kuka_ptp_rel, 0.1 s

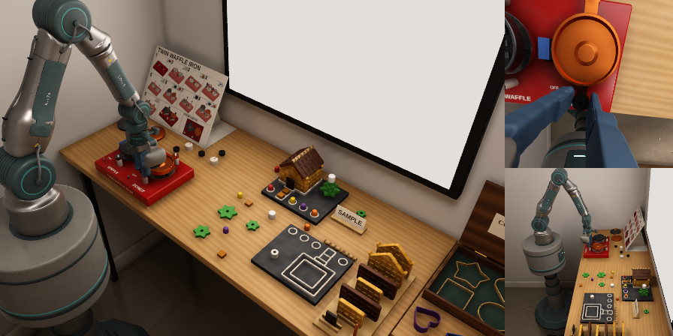R joints -8 26 134 -1 20 -166, 403 54 102, -1 -1 -100, -8 -100 1, 25. Torso joints 271. Base. Camera -185 -1105 1139, 53 56 -63, 73 -68 0

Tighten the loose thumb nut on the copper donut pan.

PTP_REL {A1 -0.09, A2 -0.10, A3 0.34, A4 0.25, A5 -0.34, A6 5.93}
GRIP(10.5)
